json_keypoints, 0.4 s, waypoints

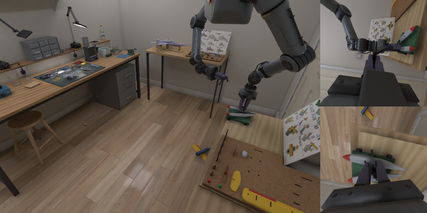R 220 -15 890, -10 -5 -99, 99 -6 -10, 22. L 96 117 1035, 65 -76 0, 0 0 -100, 9. Base. Camera -253 -1047 1534, -6 84 -55, 100 8 1
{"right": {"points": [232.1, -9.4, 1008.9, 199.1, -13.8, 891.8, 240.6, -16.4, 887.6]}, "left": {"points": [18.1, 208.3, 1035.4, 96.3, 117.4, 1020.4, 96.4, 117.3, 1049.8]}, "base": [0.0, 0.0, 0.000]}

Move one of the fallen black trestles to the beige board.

{"right": {"points": [232.2, -9.7, 1009.2, 210.1, -14.6, 890.9, 230.0, -15.9, 888.9]}, "left": {"points": [18.1, 208.3, 1035.5, 96.3, 117.3, 1025.2, 96.4, 117.3, 1045.2]}}
